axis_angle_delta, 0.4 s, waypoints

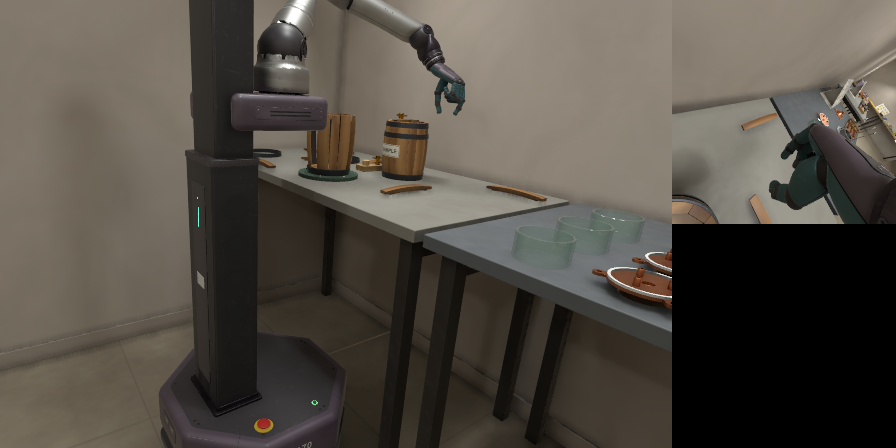R 598 -87 1037, -10 -4 -99, 45 -89 -1, 21, tips 15 22 124, 15 72 125, 6 43 74, -10 40 66, -21 39 60. Base. Camera -503 -979 1073, 59 76 -29, 80 -60 6

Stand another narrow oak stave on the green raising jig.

position: 7.8 -6.6 -8.9; rotation: -0.05 0.02 1.00 37.7; gripper: 2.0; thumb: 0.0 0.0 0.0; index: 0.0 -0.1 0.0; middle: -0.1 0.1 0.0; ring: 0.0 0.0 0.0; little: 0.0 0.0 0.0
base: 0.0 0.0 0.0
